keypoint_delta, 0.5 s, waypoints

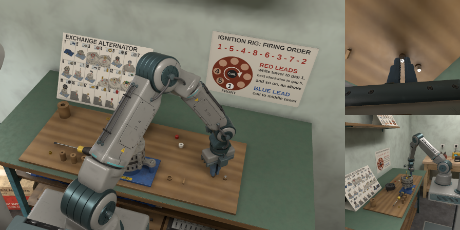R 204 1046 858, 0 100 0, 91 0 42, 8. Base. Camera 1087, 3 67 74, 100 -4 0

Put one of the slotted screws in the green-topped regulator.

R351399502513500497488500504 B500500500
